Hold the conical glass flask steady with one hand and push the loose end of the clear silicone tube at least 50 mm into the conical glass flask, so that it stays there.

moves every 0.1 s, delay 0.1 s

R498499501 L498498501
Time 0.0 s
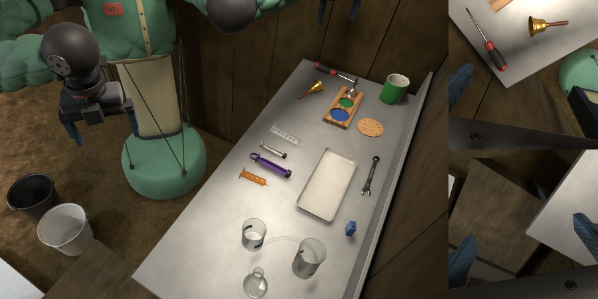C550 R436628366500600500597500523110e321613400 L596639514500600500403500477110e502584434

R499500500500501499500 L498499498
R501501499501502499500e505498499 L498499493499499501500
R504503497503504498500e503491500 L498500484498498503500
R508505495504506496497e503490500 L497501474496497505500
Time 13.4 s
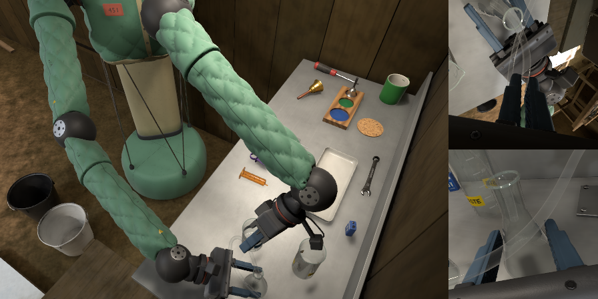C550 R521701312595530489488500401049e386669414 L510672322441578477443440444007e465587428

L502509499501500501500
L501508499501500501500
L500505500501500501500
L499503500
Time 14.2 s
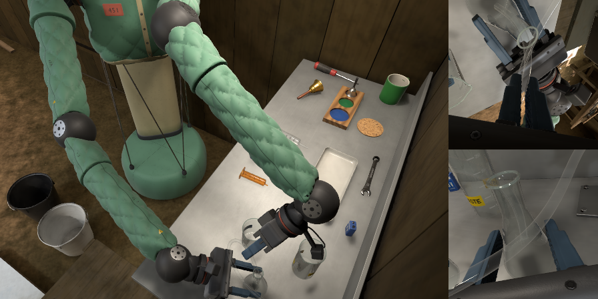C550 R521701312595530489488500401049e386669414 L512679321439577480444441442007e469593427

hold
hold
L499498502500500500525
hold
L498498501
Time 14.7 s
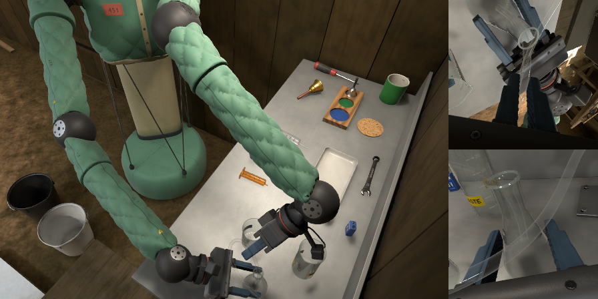C550 R521701312595530489488500401049e386669414 L512679321439577480444441442021e469593427

hold
hold
hold
L500496502
L501493502500500500503
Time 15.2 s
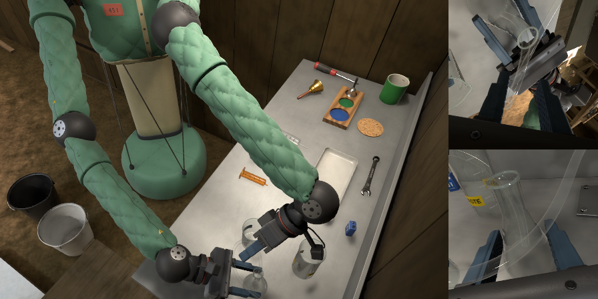C550 R521701312595530489488500401049e386669414 L512679321439577480444441442032e469593427

R498497502500500501525 L503487502500500500507
L505480503
L507473504500500500509e518501501
L509467505e520498501
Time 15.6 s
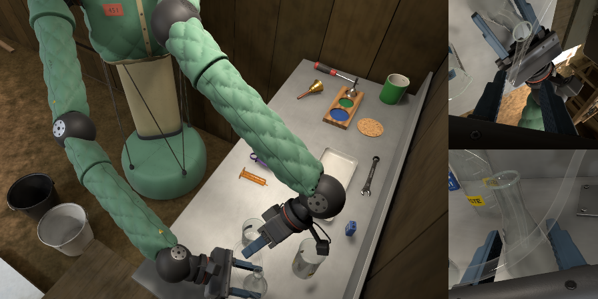C550 R521702312594531489488500401063e386669414 L514673321439577480444441441047e470591428

R495494502 L511462506500500500510e520497501
R492493502 L512461506e520498502
R486492502 L509467505500500500503e520502501
R480491503 L506476503e519506500
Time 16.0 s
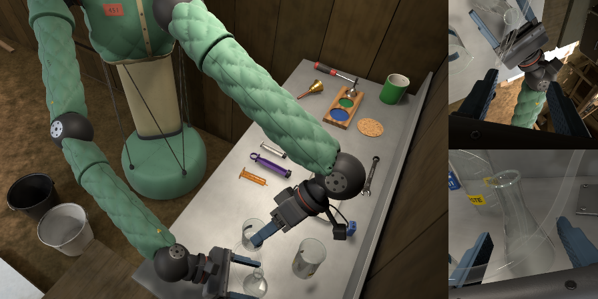C550 R520701312594531489488500401074e384669414 L519658323439577480445441441060e472582430

R474490503 L502486502
R472490504 L500493502
R470488504
R467486504
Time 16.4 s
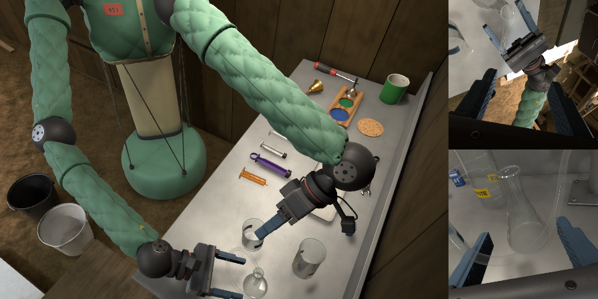C550 R509698313594531489488500401074e370672411 L521653324439577480445441441060e473579431

R465486505
R466486506
R471488505
R480492503 L500499501
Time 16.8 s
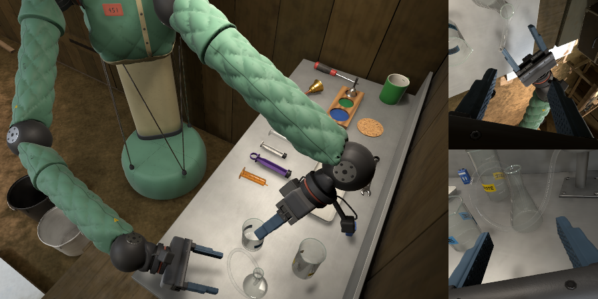C550 R495693315594531488487500401074e352673410 L521653324439577480445441441060e473579431

R489495503
R496497502
hold
hold
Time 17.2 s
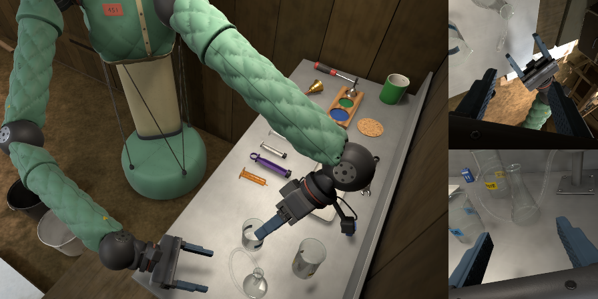C550 R490691315594531488488500401074e346673410 L521653323439577480445441441060e473580431

hold
R499498501
hold
hold
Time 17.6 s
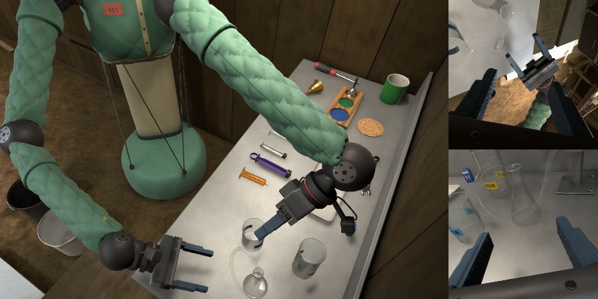C550 R490692315594531489488500401074e346673410 L521653324439577480445441441060e473579430

L500498502
hold
L500498502
hold
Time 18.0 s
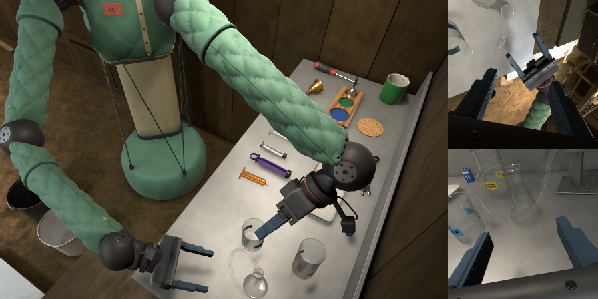C550 R490692315594531489488500401074e346673410 L521653324439577480445441441060e473579431

hold
hold
hold
hold
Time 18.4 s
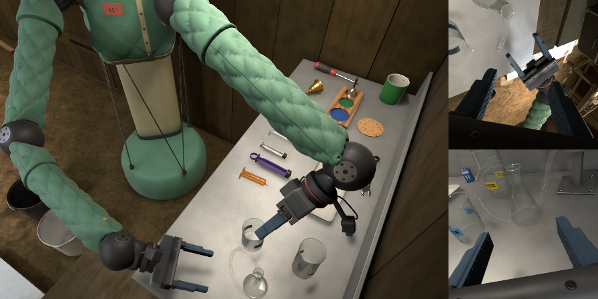C550 R490692315594531489488500401074e346673410 L521653324439577480445441441060e473579431

hold
hold
hold
hold
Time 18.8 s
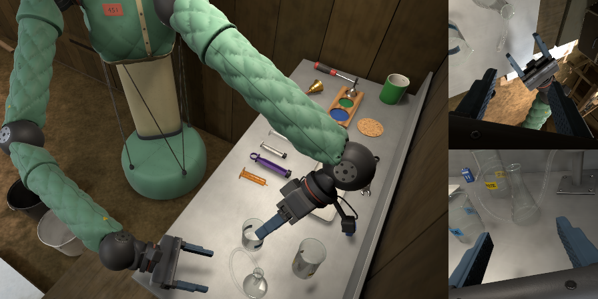C550 R490692315594531489488500401074e346673410 L521653324439577480445441441060e473579431

done
